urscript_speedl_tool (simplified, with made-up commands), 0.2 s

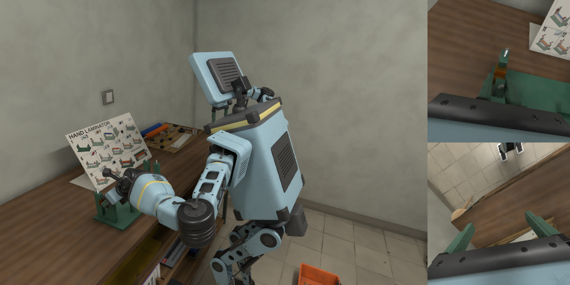R 65 499 1490, -1 100 0, -65 -1 -76, 110. L -377 613 765, -65 71 27, 38 0 92, 24. Base. Camera 719, 2 41 91, 100 -5 0

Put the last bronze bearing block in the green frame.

right: speedl(in_tool([0.000, 0.000, 0.000, 0.00, 0.00, 0.00]), a=5)
right: rq_move(0)
left: speedl(in_tool([-0.075, -0.001, 0.080, 0.00, 0.00, 0.00]), a=5)
left: rq_move(255)
set_base([0.000, 0.000, 0.00])
